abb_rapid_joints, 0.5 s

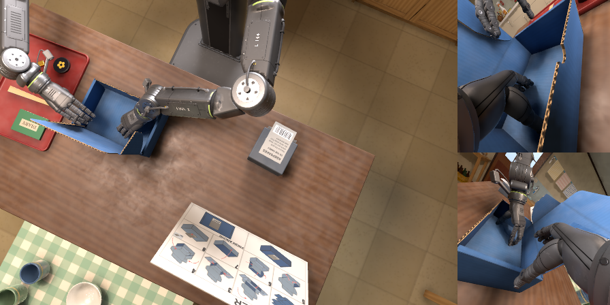R joints 66 53 -68 86 123 -55 -61, 555 -169 109, 9 33 -94, 23 91 34, 81, tips 13 -10 103, 18 89 104, 3 90 106, -10 90 102, -23 89 85. L joints 88 23 -112 98 53 -38 52, 519 -31 12, 3 -2 -100, -71 70 -3, 81, tips 13 10 103, 18 -88 104, 4 -91 105, -10 -90 102, -24 -87 86. Torso joints 658. Base. Camera 607 341 1047, -12 -5 -99, -41 91 1
T_ROB_R: MoveAbsJ [65.8,52.9,-68.1,85.6,122.7,-54.9,-61.1], vmax, fine, tool0;
T_ROB_R: g_MoveTo 80.6;
T_ROB_R: Set_thumb [13.1,-10.1,103.3];
T_ROB_R: Set_index [18.1,89.4,103.9];
T_ROB_R: Set_middle [3.2,89.5,105.5];
T_ROB_R: Set_ring [-10.2,89.7,101.7];
T_ROB_R: Set_little [-23.1,88.6,85.3];
T_ROB_L: MoveAbsJ [88.3,22.5,-112.1,97.7,52.6,-38.3,52.3], vmax, fine, tool0;
T_ROB_L: g_MoveTo 80.6;
T_ROB_L: Set_thumb [13.5,10.5,103.0];
T_ROB_L: Set_index [17.5,-88.4,104.5];
T_ROB_L: Set_middle [3.7,-90.7,104.8];
T_ROB_L: Set_ring [-10.1,-89.9,102.4];
T_ROB_L: Set_little [-23.6,-86.8,86.4];
Set_torso [658.2];
Set_base [0.0,0.0,0.0];

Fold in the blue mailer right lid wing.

T_ROB_R: MoveAbsJ [65.5,68.1,-67.4,95.7,125.2,-57.6,-60.3], vmax, fine, tool0;
T_ROB_R: Set_thumb [13.3,-9.4,104.0];
T_ROB_R: Set_index [18.0,89.8,104.7];
T_ROB_R: Set_middle [3.3,89.7,105.5];
T_ROB_R: Set_ring [-10.1,89.8,101.6];
T_ROB_R: Set_little [-23.6,88.2,85.4];
T_ROB_L: MoveAbsJ [87.7,21.5,-113.2,95.8,54.7,-37.8,50.8], vmax, fine, tool0;
T_ROB_L: g_MoveTo 72.7;
T_ROB_L: Set_thumb [16.5,2.5,105.0];
T_ROB_L: Set_index [18.4,-89.5,104.0];
T_ROB_L: Set_middle [3.3,-85.1,107.7];
T_ROB_L: Set_ring [-10.1,-90.0,102.4];
T_ROB_L: Set_little [-23.8,-87.5,85.8];
Set_base [0.1,-0.1,0.0];
